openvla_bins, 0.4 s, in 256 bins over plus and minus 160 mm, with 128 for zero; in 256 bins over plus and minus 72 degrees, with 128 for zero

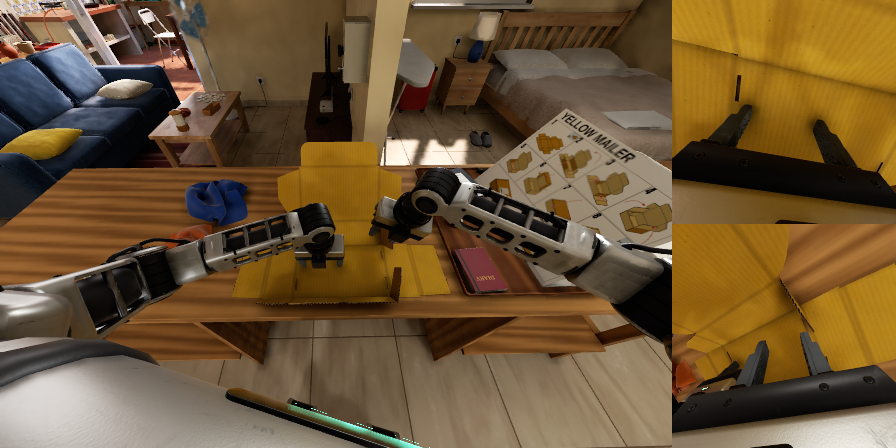R 116 26 550, -21 37 91, 94 33 8, 44. L -39 104 605, -1 51 86, 100 0 1, 85. Base. Head 14 50. Camera 1347, 0 -65 -76

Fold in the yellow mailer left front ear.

103 158 137 122 131 108 147 96 112 66 116 128 128 170 128 128 128 128 128
